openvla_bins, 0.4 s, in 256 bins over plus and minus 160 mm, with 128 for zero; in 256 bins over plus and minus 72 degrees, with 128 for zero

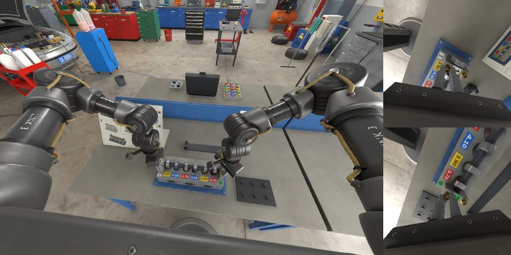R 148 203 591, 0 66 75, -57 -62 54, 12. L -164 175 618, 0 66 75, -15 -74 65, 12. Base. Camera 737, 0 -66 -75

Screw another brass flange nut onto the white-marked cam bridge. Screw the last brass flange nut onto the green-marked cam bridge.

128 131 132 128 128 128 17 128 131 131 128 128 128 18 128 128 128
